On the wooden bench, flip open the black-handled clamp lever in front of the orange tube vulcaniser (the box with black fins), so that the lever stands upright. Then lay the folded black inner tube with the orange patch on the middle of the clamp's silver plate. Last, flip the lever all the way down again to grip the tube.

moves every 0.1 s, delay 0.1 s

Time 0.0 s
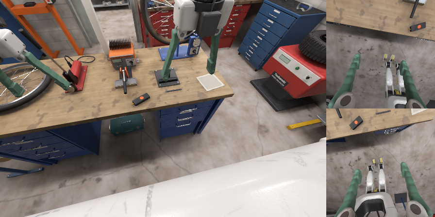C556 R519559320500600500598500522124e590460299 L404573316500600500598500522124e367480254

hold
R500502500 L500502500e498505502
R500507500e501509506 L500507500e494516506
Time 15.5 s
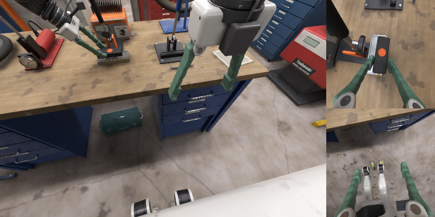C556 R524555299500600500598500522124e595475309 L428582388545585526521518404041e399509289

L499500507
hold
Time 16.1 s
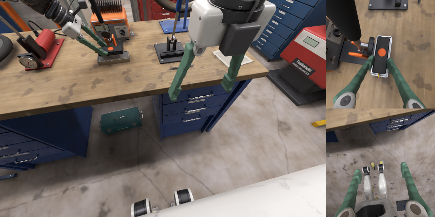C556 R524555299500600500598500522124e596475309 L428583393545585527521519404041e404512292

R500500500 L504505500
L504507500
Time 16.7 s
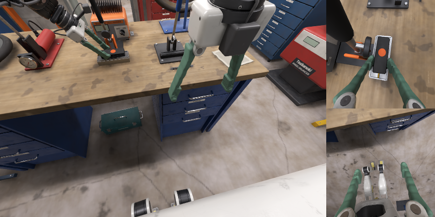C556 R524555299500600500598500522124e596475309 L430587393545585527522519404041e404514292

hold
hold
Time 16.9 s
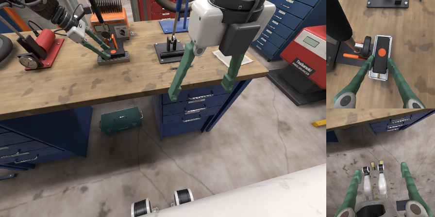C556 R524555299500600500598500522124e596475309 L430587393545585527522519404041e405514292

hold
hold
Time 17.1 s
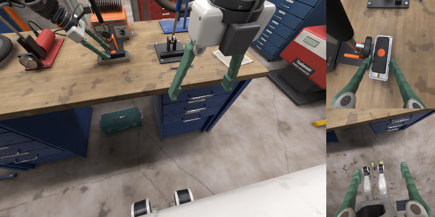C556 R524555299500600500598500522124e596475309 L430587393545585527522519404057e405514292

hold
hold
L497493498
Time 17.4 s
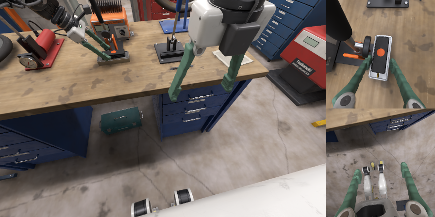C556 R524555299500600500598500522124e596475309 L430587393545585527522519404057e405514292

L493484495500499500500
L489471492500492499500
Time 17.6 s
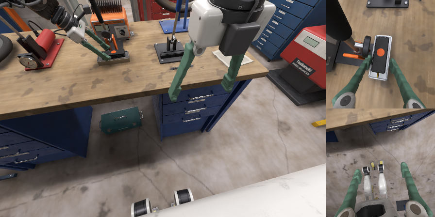C556 R524555299500600500598500522124e596475309 L429586393545585527522519404057e404513292

L488464489500485498500
L491464487500479497500
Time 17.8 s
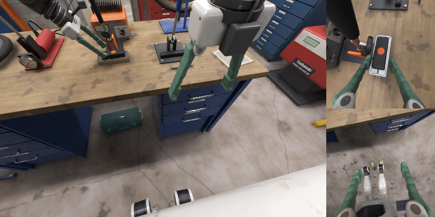C556 R524555299500600500598500522124e595475309 L427581391544585529526519405057e400509289

L496469487499476496500
L499473489499474496500e469486476
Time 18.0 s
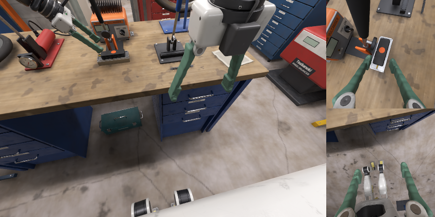C556 R524555299500600500598500522124e596475309 L425573389541584536541518411057e390504283

L501475490500474496500
L503477489500474495500
